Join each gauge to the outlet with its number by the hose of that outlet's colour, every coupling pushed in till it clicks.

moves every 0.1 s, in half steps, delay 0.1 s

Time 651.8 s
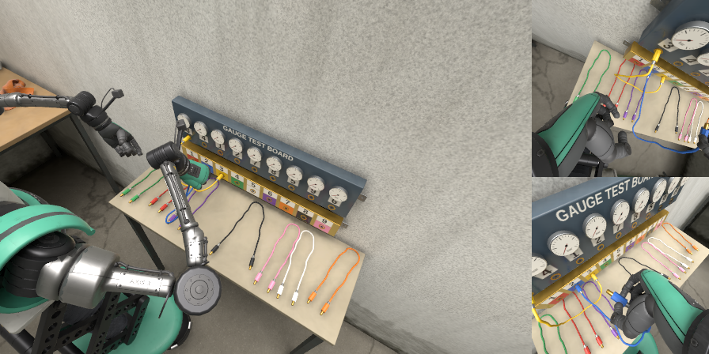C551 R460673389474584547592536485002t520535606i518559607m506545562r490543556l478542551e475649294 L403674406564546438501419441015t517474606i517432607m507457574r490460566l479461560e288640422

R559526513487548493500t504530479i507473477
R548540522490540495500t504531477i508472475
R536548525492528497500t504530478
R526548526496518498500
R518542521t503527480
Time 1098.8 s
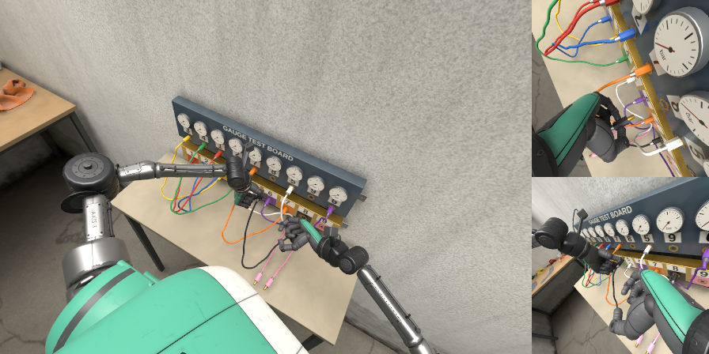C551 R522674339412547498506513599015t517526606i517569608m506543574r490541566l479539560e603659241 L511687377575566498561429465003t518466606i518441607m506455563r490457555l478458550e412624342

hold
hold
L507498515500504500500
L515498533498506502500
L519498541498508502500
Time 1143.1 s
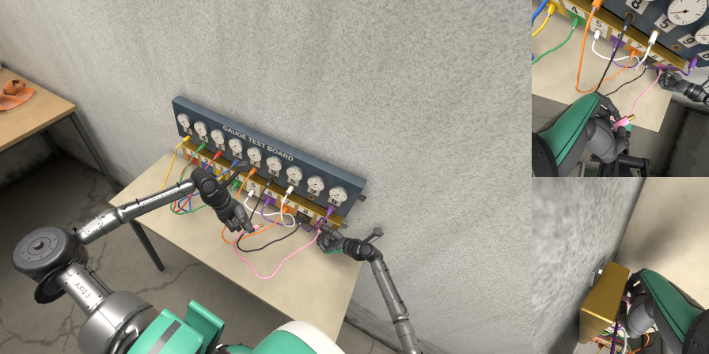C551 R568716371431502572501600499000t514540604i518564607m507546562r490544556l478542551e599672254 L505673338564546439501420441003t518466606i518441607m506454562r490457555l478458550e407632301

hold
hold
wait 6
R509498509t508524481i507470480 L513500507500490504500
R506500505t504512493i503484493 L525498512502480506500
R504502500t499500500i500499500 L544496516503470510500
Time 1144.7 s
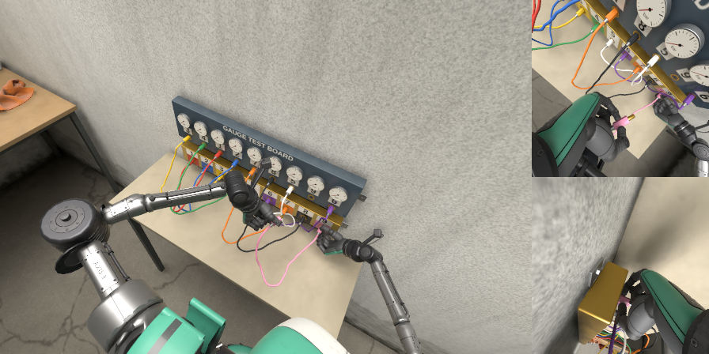C551 R568717371431502572502600500005t514536604i518566607m507546562r490544556l478542551e600673252 L527672347577559475541425448003t518466606i518441607m506454562r490457555l478458550e421621316

R498500478500496498500t503487502i499503501m500499506r500499503l500499503 L581522533499452514500t503483491i503515490e600454564
R499496458500496496500t503492501i500500501m500500506r500499505l501498506e537502465 L567538537497462510500t503481489i504517488
R497492434499492492500t502498500i500498500m500500506r500499503l501500503e556500447 L547550534498474506500t503479488i504519487
R495484416499486488500t501501500i500499500m500499505r501497504l500500503 L531550530500484504500t504477486i504521485
R498474402498476480500m500499504r500498504l500500502 L518546523500492502500
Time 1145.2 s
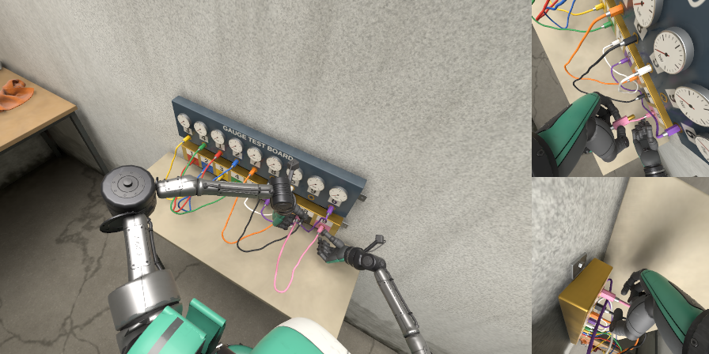C551 R567716358427506568508600499015t517526606i517568608m507544572r490541562l478540557e610674242 L543682356575566497561429464002t518465606i518441606m506454562r490457556l478458551e442615328

R502460398500468474500r500499503 L511534517
R508448403501460466500 L505520510500498500500t504479488i505520487r500500499
R511440415505456461500r500501501l501500501 Lt503483491i503517490m500500499r499499499
R514432429509452459500r500501501 Lt503488494i503513493r499499498l500499499
R515430439511450459500 Lt503491496i502510494
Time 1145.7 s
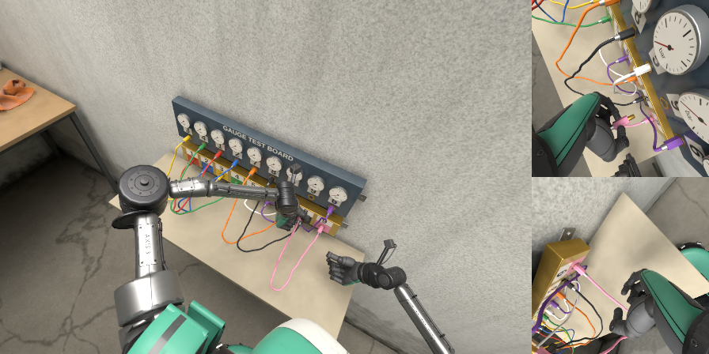C551 R568704334414530542536593508015t517526606i517568608m507544574r490540565l479540559e625664230 L544687358575566498562430465002t518465606i522440607m506454561r490456555l478458550e445617329

R519426444514450457500 Li499511493r500500499
R520424446519452458500l500499500e532444479 Lm500500501r500500501l501501501
R520426448523454462500 L500500500
R518428450525454466500 Li502510495
R516434455526458470500
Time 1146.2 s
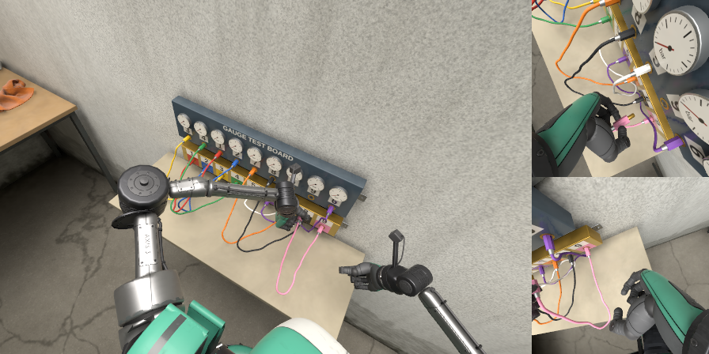C551 R573685317419558513557569545015t517526606i517568608m507544574r490540566l479539559e632651223 L544687359575566499562430465003t520466606i518441606m506454562r490456556l478458551e445617329

R513442461526464476500
R511454467522470480500
R510462473521474484500
R506472479515480489500
R505480486511486493500
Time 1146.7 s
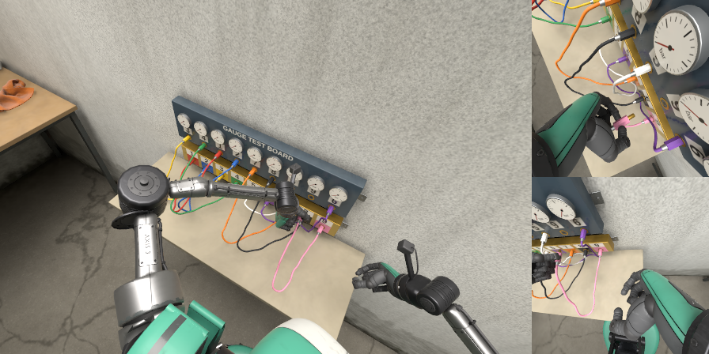C551 R575676310427568506553551567015t517526606i517568608m507544574r490540566l479539559e635646215 L544687359575566498562430465003t520466606i518441607m506454562r490456556l478458551e445617329

R502488494508492497500
hold
hold
hold
hold
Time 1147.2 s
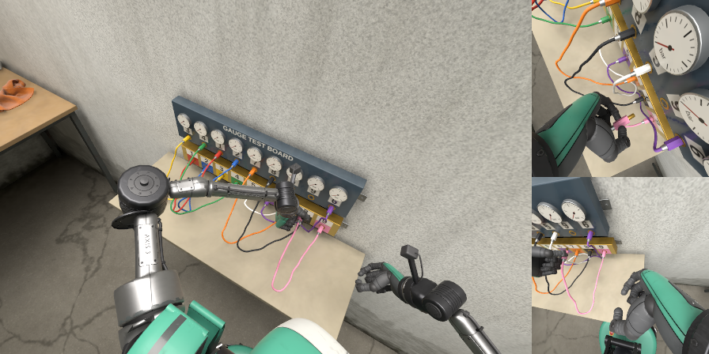C551 R575674309428569506552548571015t517526606i517568608m507544574r490540566l479539559e636645213 L544687359575566499562430465003t520466606i518441607m506454562r490456556l478458551e445617329

hold
hold
L509498515498502502500
L519496531494502502500
L523494538494502502500
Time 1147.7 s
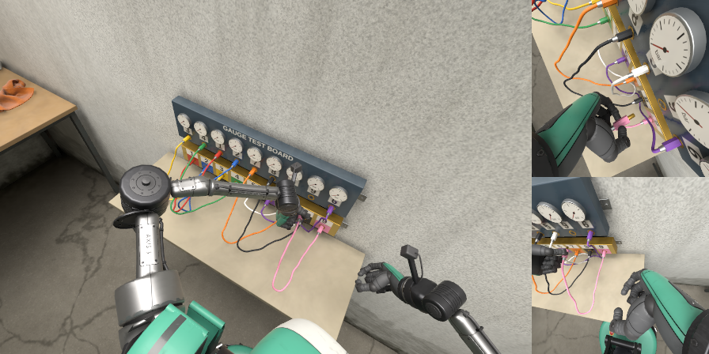C551 R575674309428569506552548571015t517526606i517568608m507544574r490540566l479539559e636645213 L547687362574567496562429466003t520466606i518441607m506454562r490456556l478458551e448617330

L521496536494502502500
L519496533494502502500
L516496529494502502500
L512496523t501489495
L510496519
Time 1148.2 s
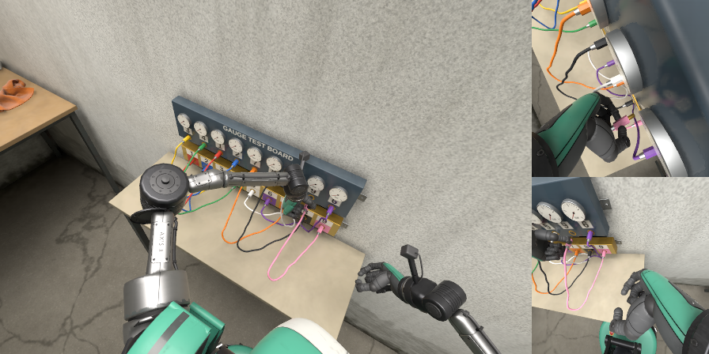C551 R575675309427569506552548571015t517526606i517568608m507544574r490540566l479539559e636645213 L551686369573568492563429468003t519466606i518441607m506454562r490456556l478458551e456618332

L507500513
L503500510e512494501
L502500506
L502498506
L502500504
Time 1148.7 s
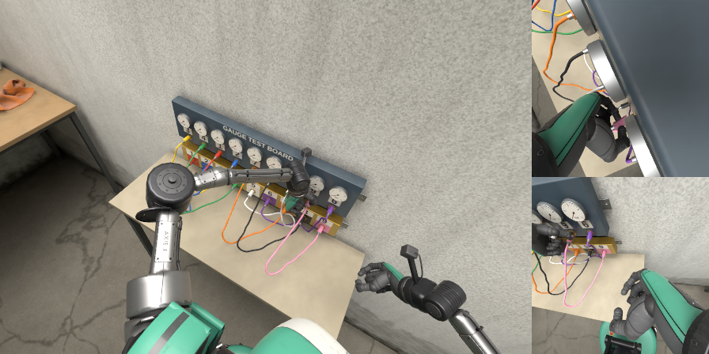C551 R575675309427569506552548571015t517526606i517568608m507544574r490540566l479539559e636646213 L552686372573568492563429468003t519466606i518441607m506454562r490456556l478458551e458617332

L502498504
hold
L500500502
hold
hold
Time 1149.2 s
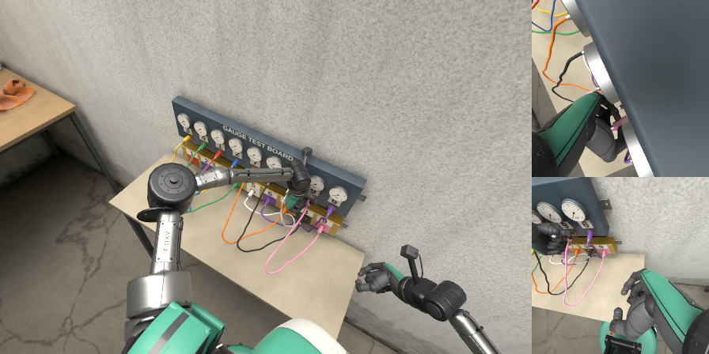C551 R575674309427569506552548571015t517526606i517568608m507544574r490540566l479539559e636646213 L552686373573568492563429468003t519466606i518441607m506454562r490456556l478458551e459617332

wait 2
L500500502
L500502504
L500502506t502488494i502511493
L500502506t502485493i503513492
L500502506t503483491i503515491
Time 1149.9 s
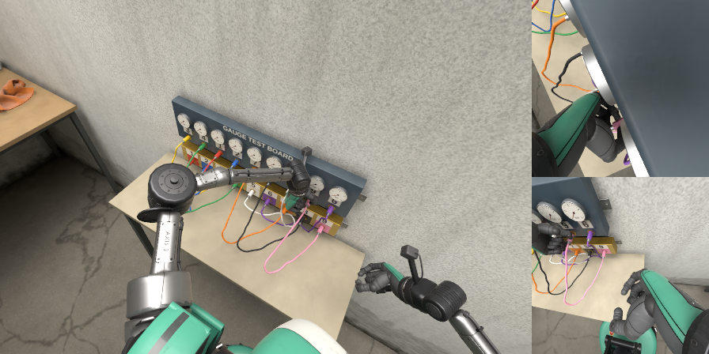C551 R575674309427569506552548571015t517526606i517568608m507544574r490540566l479539559e636646213 L552686373573568492563429468003t518465606i518441606m506454562r490456556l478458551e459618333

Lt504481489i504517489
Lt504479487i504519487
Lt505477486i505521486
Li505521486
hold
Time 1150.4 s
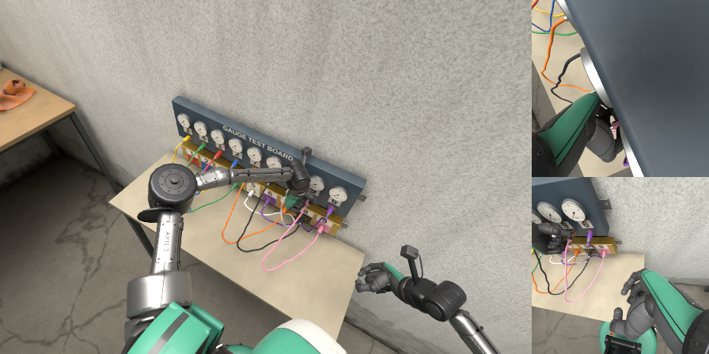C551 R575674309427569506552548571015t517526606i517568608m507544574r490540566l479539559e636646213 L552686373573568493563429468002t517465605i518441606m506454562r490456556l478458551e459618333

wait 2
L504498506t506474482i506523482
L507498509t507470478i507526478
L509498513i507527478
L509496513
L509494513
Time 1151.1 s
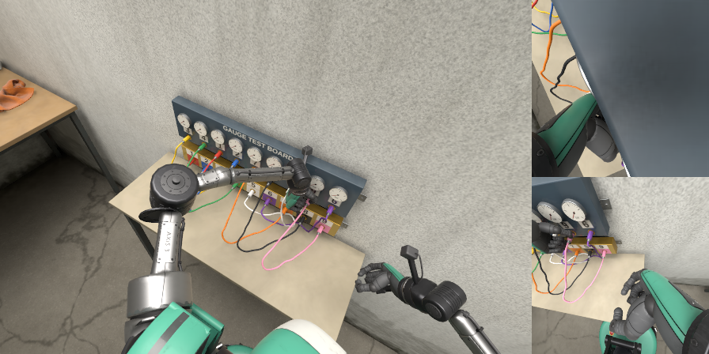C551 R575674309428569506552548571015t517526606i517568608m507544574r490540566l479539559e636646213 L553686374573568492563429468001t517463605i518440606m506454562r490456556l478458551e460618333

L511494515
L514494519
L516494521
L516492523t506472478
L516492523
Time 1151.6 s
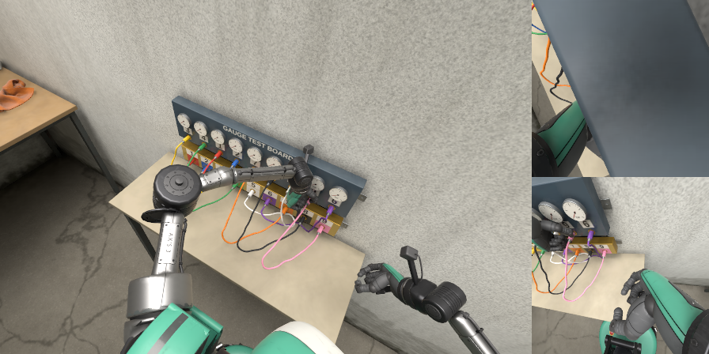C551 R575674309428569506552548571015t517526606i517568608m507544574r490540566l479539559e636646213 L554686376572569492563429469000t516461604i518438606m506454562r490456556l478458551e463619333

L514492519
L511492517502502500500
L511494517
hold
Lt506480486i505526485
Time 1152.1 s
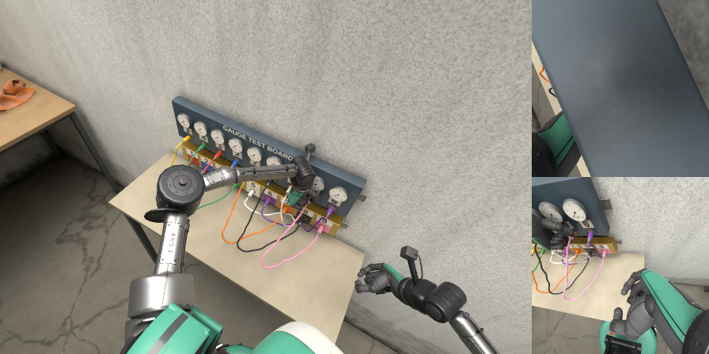C551 R575674309428569506552548571015t517526606i517568608m507544574r490540566l479539559e636646213 L555685376572569493564430469000t514459603i518436606m506454562r490456556l478458551e464619333

L505496512t503493496i502510496
L500498506t500501500i500501500
L498500500t501501500i500499500
L496502494t501501500i500499500
Lt501501499i500499499
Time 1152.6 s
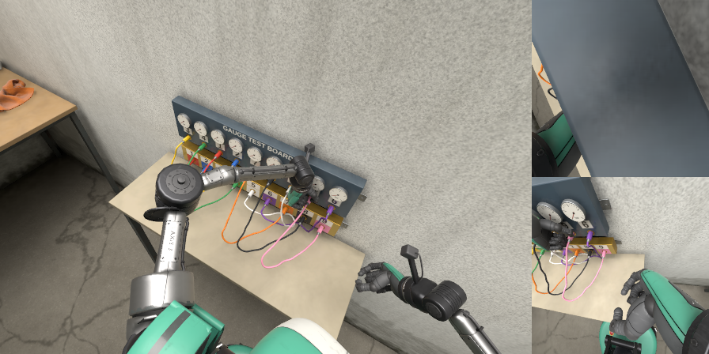C551 R576675310427569506552548571015t517526606i517568608m507544574r490540566l479539559e636646213 L555686376573568493563430468003t514463604i518435607m506454562r490456556l478458551e462618333

Lt500506500i499495499m500501502r500501501l500501501
L498500498t501512503i499494500m500502506r501503503
L496498496t502511504i499497501m500502507r501504505l500501504
L487494487t502505502i500501501m500501507r500501506
L474486472t502501500m500500506r500500505l501501506
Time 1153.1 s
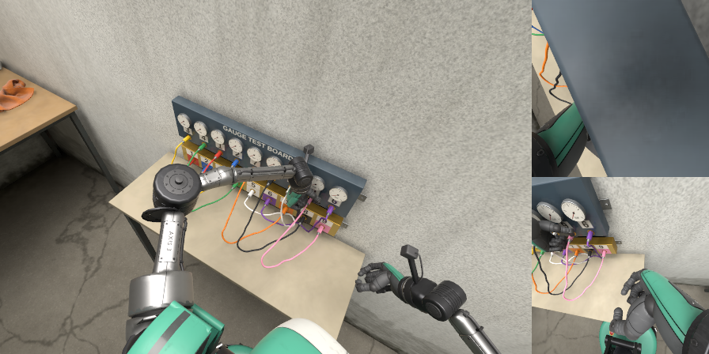C551 R575675309427569506551548571015t517526606i517568608m507544574r490540566l479539559e636646213 L552685374572569492563430468016t516474607i517431608m506457571r490460562l478460555e460618333

L460478455500504500500i500502500l501501504e445484486
L451472440500506500500r500500502l500500502e434482481
L446464426502510500500m500500501r500500502l500500502e422486474
L443458414502516500500e417492469
L444452406502526502500e421494464
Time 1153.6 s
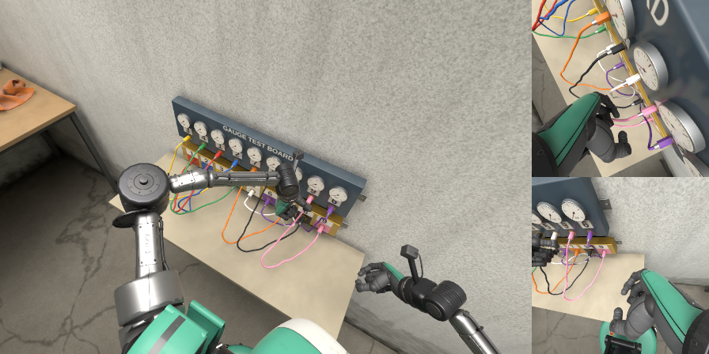C551 R575675309427569506551548571015t517526606i517568608m507544574r490540566l479539559e636645213 L540678358572569489561430462015t517474606i517432608m506457574r490460565l478461559e442615327

L448450404502532502500r500500501e425500462
L450452408504540502500e426508460
L449452416504546502500
L444462430506550502500
L439472447506552502500
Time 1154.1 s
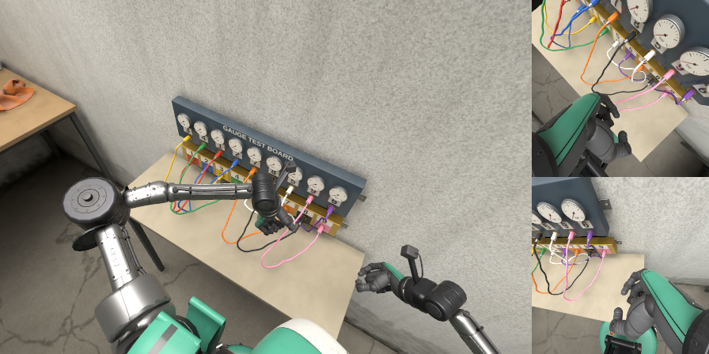C551 R575674309427568506551548571015t517526606i517568608m507544574r490540566l479539559e636645213 L526666336564570468544433441015t517474606i517432608m506457574r490460566l478461559e423617317

L435482465504548500500
L436488479504542500500
L443494491504534500500
L452498496502530500500
L462502499502522500500
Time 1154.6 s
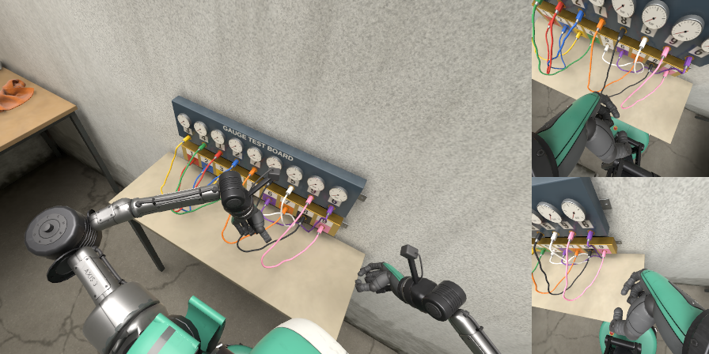C551 R575674309427569506552548571015t517526606i517568608m507544574r490540566l479539559e636645213 L509664330549571449518435426015t517474606i517432608m506457574r490460566l478461559e411626306

L470502502502516500500
hold
L494500500500504500500
hold
hold
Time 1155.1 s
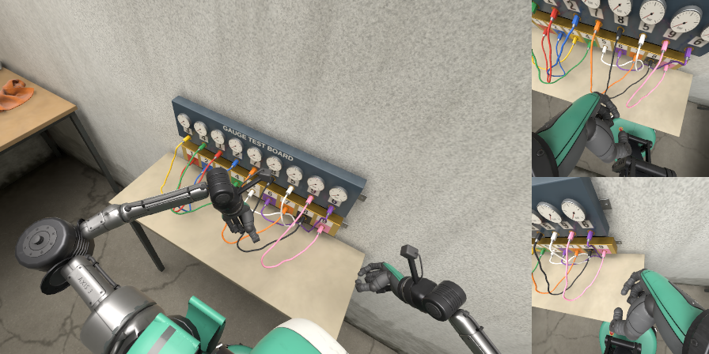C551 R575675309427569506552548571015t517526606i517568608m507544574r490540566l479539559e636645213 L506664330546571447513436425015t517474606i517432608m506457574r490460566l478461559e409629304

hold
hold
hold
hold
hold
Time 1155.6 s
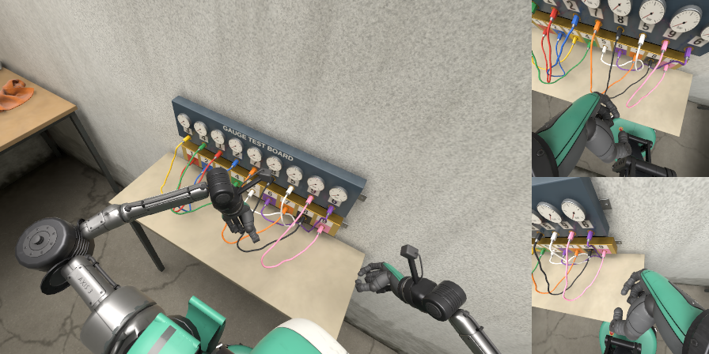C551 R575674309427569506552548571015t517526606i517568608m507544574r490540566l479539559e636645213 L506664330546571447513436425015t517474606i517432608m506457574r490460566l478461560e409628304

hold
hold
hold
hold
hold
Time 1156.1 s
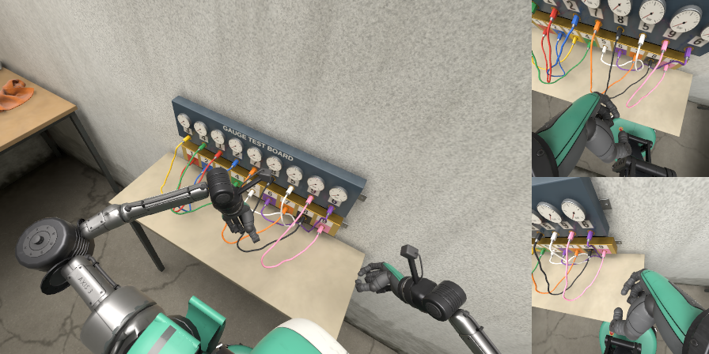C551 R575675309427569506552548571015t517526606i517568608m507544574r490540566l479539559e636645213 L506664330546571447513436425015t517474606i517432608m506457574r490460566l478461560e409628304

done
